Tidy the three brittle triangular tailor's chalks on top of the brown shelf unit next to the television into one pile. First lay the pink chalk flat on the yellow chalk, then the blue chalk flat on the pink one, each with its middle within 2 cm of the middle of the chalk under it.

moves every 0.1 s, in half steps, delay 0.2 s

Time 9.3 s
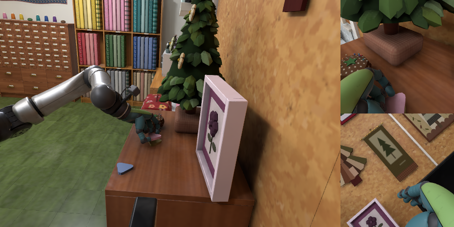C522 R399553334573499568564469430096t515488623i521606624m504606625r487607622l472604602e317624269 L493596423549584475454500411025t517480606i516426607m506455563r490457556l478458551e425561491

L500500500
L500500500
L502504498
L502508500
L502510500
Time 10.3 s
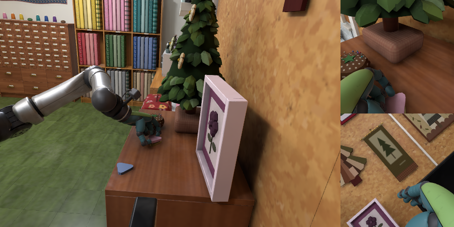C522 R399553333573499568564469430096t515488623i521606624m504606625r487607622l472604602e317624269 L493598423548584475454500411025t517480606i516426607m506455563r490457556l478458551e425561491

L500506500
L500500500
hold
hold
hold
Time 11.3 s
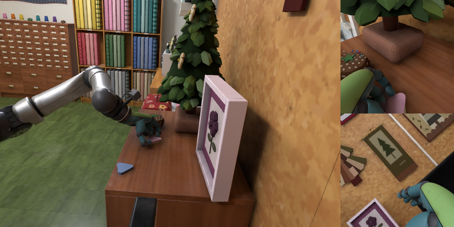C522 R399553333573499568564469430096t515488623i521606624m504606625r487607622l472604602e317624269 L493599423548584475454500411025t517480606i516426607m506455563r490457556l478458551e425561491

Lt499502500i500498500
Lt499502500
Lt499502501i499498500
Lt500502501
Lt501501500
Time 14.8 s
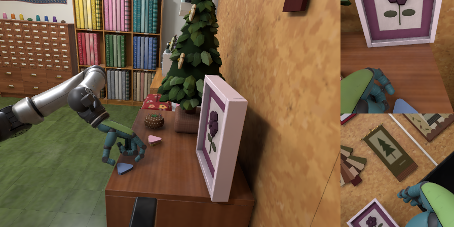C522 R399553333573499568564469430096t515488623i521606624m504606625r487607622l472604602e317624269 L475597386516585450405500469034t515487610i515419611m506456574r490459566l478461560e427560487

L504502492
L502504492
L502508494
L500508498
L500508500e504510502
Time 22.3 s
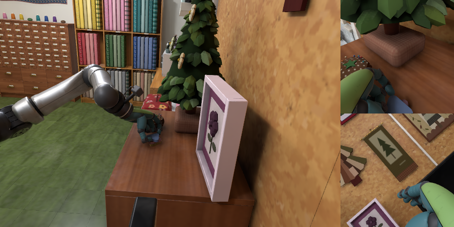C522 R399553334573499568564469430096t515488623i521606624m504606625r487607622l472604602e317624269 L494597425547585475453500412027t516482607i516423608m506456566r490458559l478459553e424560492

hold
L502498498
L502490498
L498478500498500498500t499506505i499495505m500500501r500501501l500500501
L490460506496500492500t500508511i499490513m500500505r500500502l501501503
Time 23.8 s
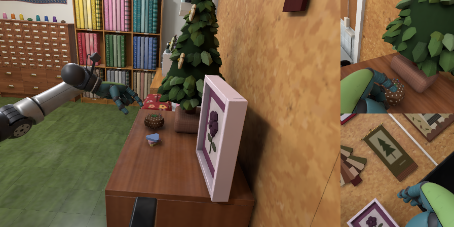C522 R399553334573499568564469430096t515488623i521606624m504606625r487607622l472604602e317624269 L471574441570561463453500412050t516498625i515408625m506457574r490459565l478461559e410569514

L498498502
L500500500500500500500
hold
hold
hold
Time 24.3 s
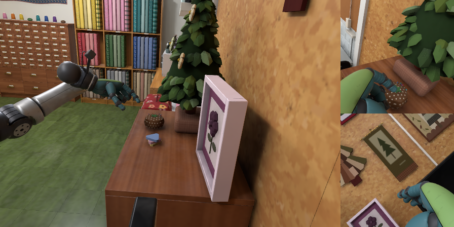C522 R399553334573499568564469430096t515488623i521606624m504606625r487607622l472604602e317624269 L469572443572559462453500411050t515498625i515408625m506457574r490460566l478461559e408571517

hold
hold
hold
hold
hold
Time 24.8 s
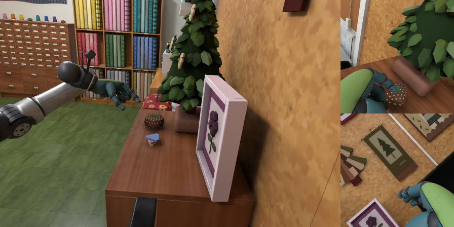C522 R399553334573499568564469430096t515488623i521606624m504606625r487607622l472604602e317624269 L469572443572559462453500411050t515498625i515408625m506457574r490460566l478461559e408571517

hold
hold
hold
hold
hold
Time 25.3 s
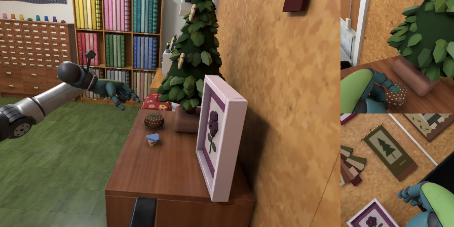C522 R399553334573499568564469430096t515488623i521606624m504606625r487607622l472604602e317624269 L469572443571559462453500411050t515498625i515408625m506457574r490460566l478461559e408571517

hold
hold
hold
hold
hold
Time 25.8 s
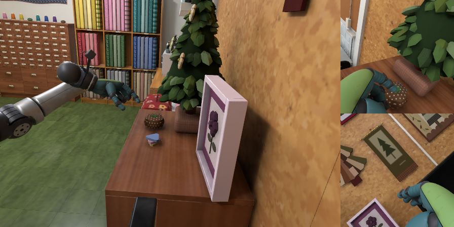C522 R399553334573499568564469430096t515488623i521606624m504606625r487607622l472604602e317624269 L469572443571559462453500411050t515498625i515408625m506457574r490460566l478461559e408571517

done
